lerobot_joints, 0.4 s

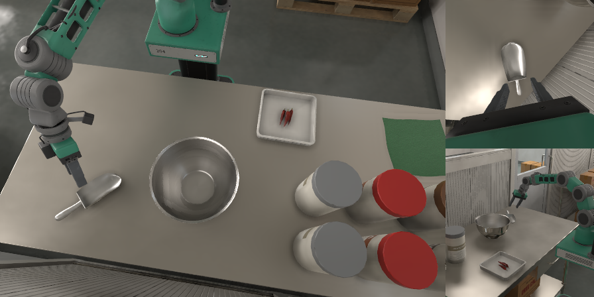R joints 17 27 29 55 -13 42 32, 737 -145 128, 46 3 -89, 55 78 31, 56. Torso joints 524. Camera 884 292 836, -38 -5 -92, -15 99 1
{"j1.pos": 17.2, "j2.pos": 27.1, "j3.pos": 28.6, "j4.pos": 55.4, "j5.pos": -13.1, "j6.pos": 42.4, "j7.pos": 32.3, "grip.pos": 51, "t1.pos": 523.8}

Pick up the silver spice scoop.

{"j1.pos": 20.1, "j2.pos": 42.0, "j3.pos": 24.2, "j4.pos": 44.4, "j5.pos": -16.5, "j6.pos": 41.3, "j7.pos": 38.0, "grip.pos": 51, "t1.pos": 523.9}
